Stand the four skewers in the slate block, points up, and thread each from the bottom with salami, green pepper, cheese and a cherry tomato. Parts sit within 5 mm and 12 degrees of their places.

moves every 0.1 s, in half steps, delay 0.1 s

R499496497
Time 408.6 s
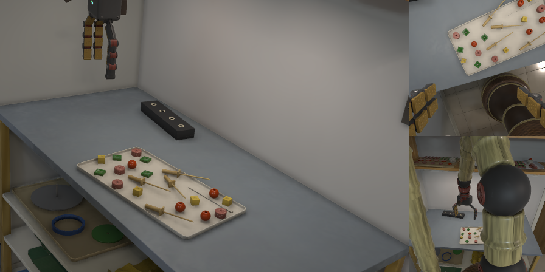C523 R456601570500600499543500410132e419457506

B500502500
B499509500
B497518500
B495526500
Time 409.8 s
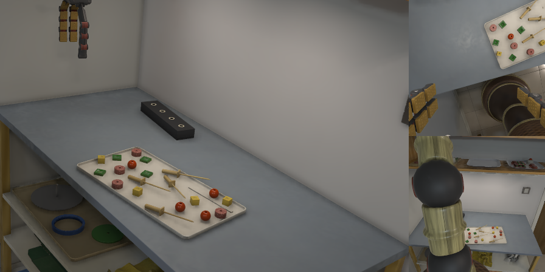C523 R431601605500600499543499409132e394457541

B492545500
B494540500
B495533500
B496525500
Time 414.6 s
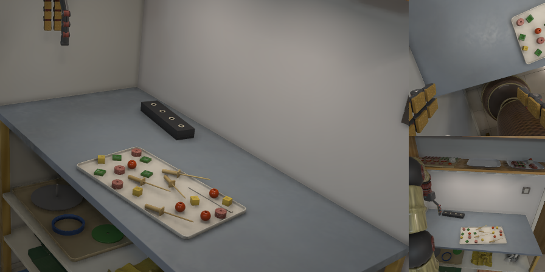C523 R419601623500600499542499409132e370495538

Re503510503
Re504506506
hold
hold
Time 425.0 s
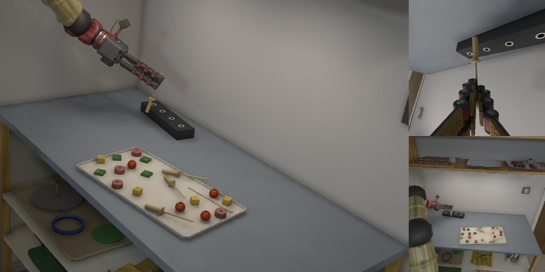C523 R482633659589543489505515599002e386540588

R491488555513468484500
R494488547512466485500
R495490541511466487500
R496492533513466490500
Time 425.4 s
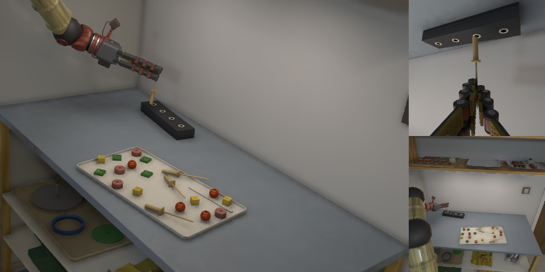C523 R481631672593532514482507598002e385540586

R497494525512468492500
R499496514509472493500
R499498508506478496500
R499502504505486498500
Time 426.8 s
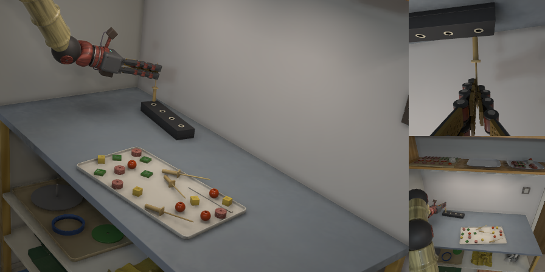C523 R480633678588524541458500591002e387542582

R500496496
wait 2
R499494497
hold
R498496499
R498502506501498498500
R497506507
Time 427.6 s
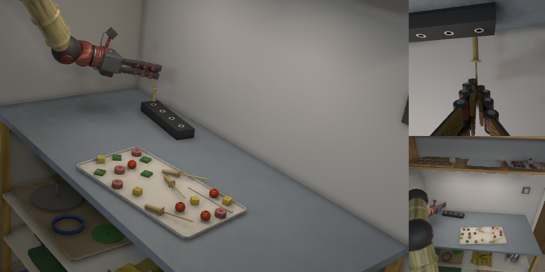C523 R480633678588524541458500591002e387542583

R498510506
R499510504
R500510500
R499512497
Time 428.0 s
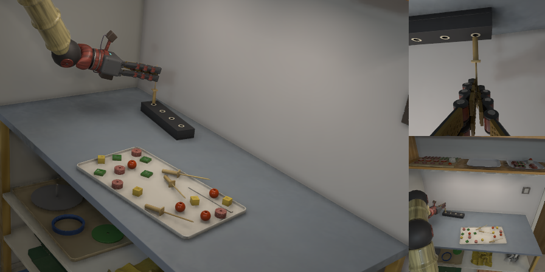C523 R479636680588523541457501590002e387545584

R499518497
R499518497
R499516497
R499508497
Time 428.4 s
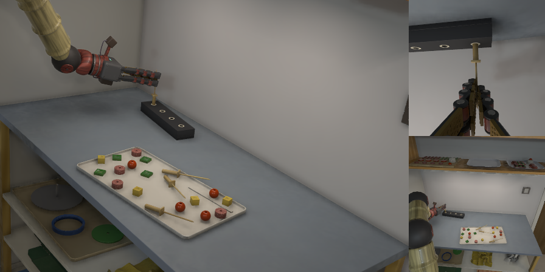C523 R479641680588523542457501590002e388548586

hold
hold
hold
R499496497500500500515
hold
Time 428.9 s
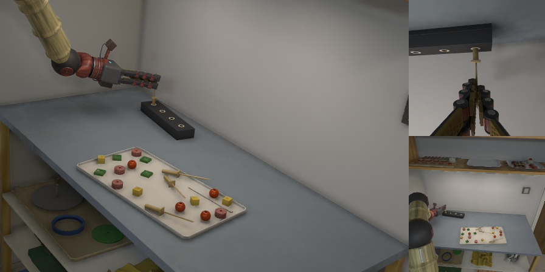C523 R479642680588523542457501590002e388548586

hold
hold
hold
hold
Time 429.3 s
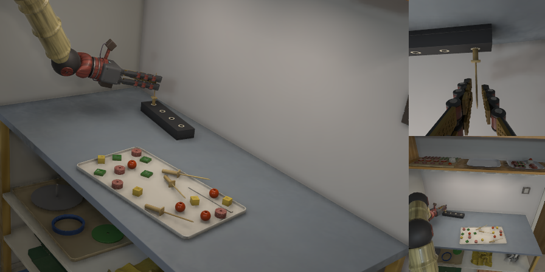C523 R479642680588523542457501590021e388548586

hold
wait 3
R491490494
R481484488
R468476479
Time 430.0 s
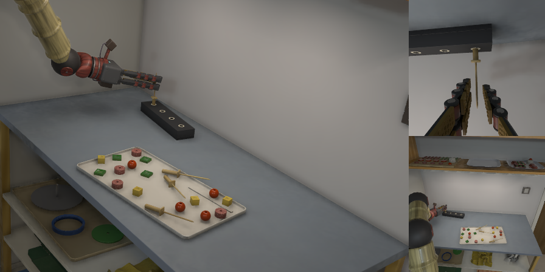C523 R478641680588523542457501590021e387547585

R463472468502502501500
R472478450500516504500
R490486434496532509500
R511498414495542513500
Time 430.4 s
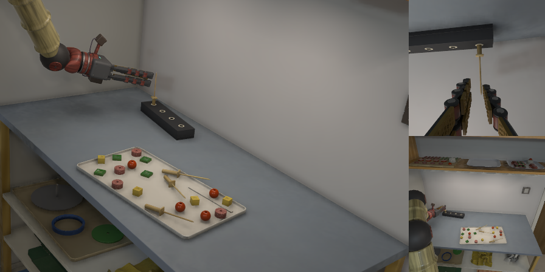C523 R472637671590525535464500593021e382540582

R525506394495548517500
R533510384496552520500
R535510385495552524500
R534512387498552527500
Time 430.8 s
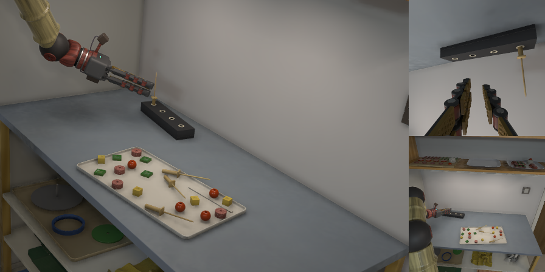C523 R477639650593538502497500600021e385536581

R534512387499552530500
R532512386503552531500
R532512386506550535500
R532512386507548535500
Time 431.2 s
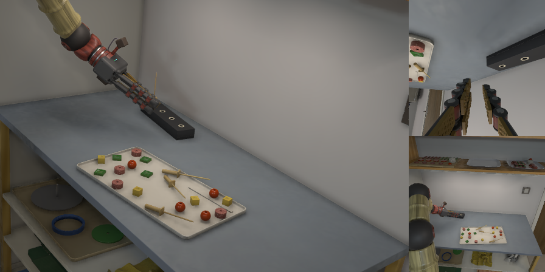C523 R484643626577557471533503594021e393532576

R534512387512546535500
R534512389516544536500
R534510389520542536500
R533510390525538536500
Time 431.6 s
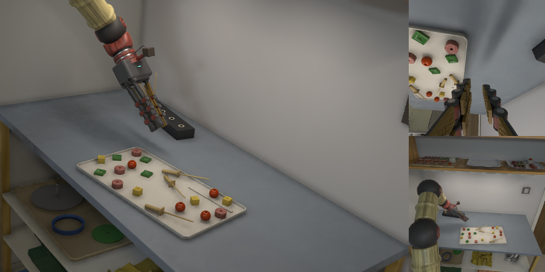C523 R491646602547577458560507580021e405528566

R532510392530536533500
R530510392533536530500
R532510392536534527500
R532510392540532524500
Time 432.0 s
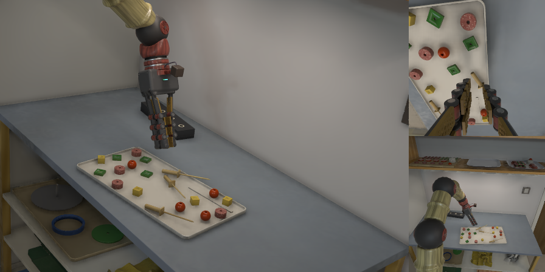C523 R498649580516594469578507563021e416524549

R532510397542530519500
R527508410538526513500
R521506425532520511500
R516502448523514507500
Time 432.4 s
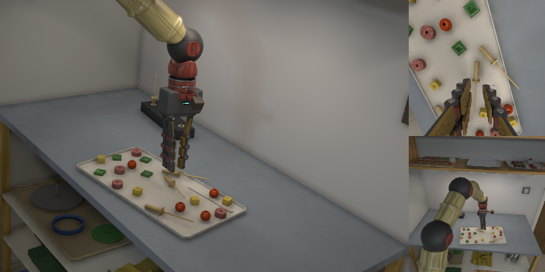C523 R504652559500600496588502547021e423523531

R511500468514510503500
R503498486506504500500
hold
hold
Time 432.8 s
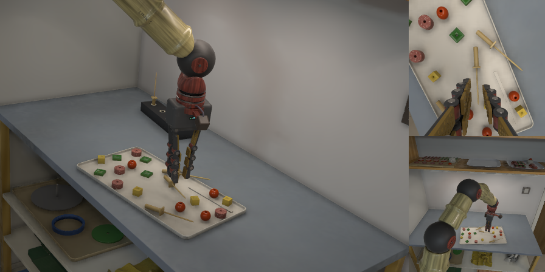C523 R507653553497600506591500542021e425523527

hold
hold
R498498499
R497498501
hold
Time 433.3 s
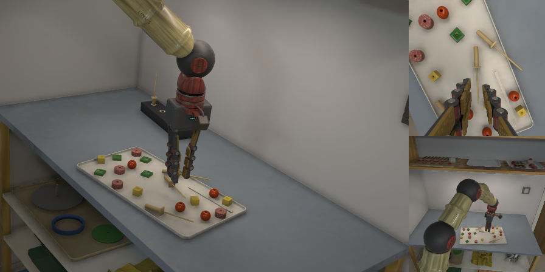C523 R507653553497600505591500542021e425523527

hold
hold
R497508501500500500491
R497520501
R497536501
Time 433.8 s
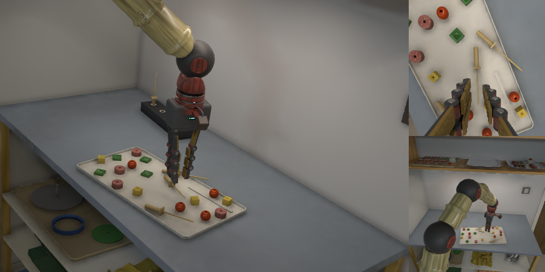C523 R506654554497600505591500542021e425524528

R499542502
R497538501
R498524499500500500500
R498510499
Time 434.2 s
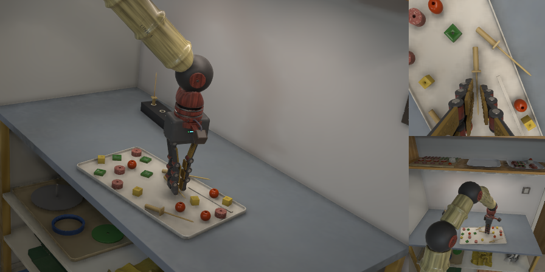C523 R506663554497600505591501542012e429528529

hold
R498498499500500500488
hold
hold
hold
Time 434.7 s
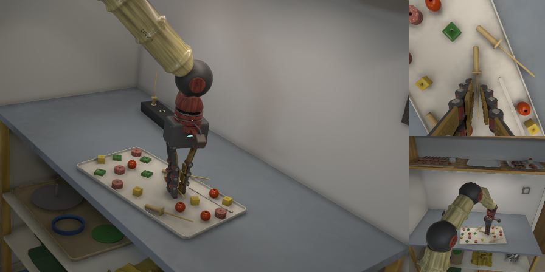C523 R506664554497600505591501542012e429529529

hold
hold
hold
hold
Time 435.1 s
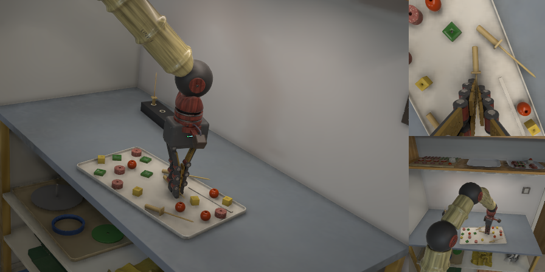C523 R506664554496600505591501542002e429529529

hold
hold
R500488500
R500476500
R499458502
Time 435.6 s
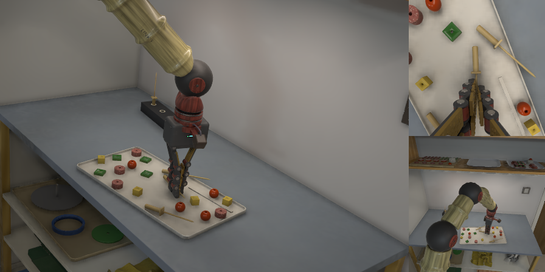C523 R506663554497600505591501542002e428528529

R498446506
R498442516
R499448525
R499460525
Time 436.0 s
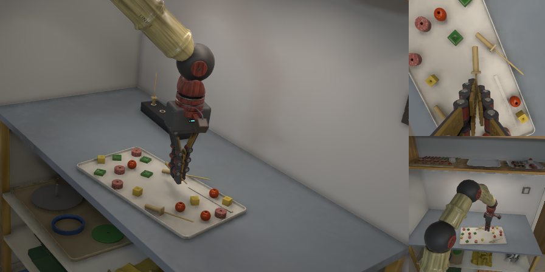C523 R506652557497600505591501542002e424523529

R498474516
R498488506
hold
hold
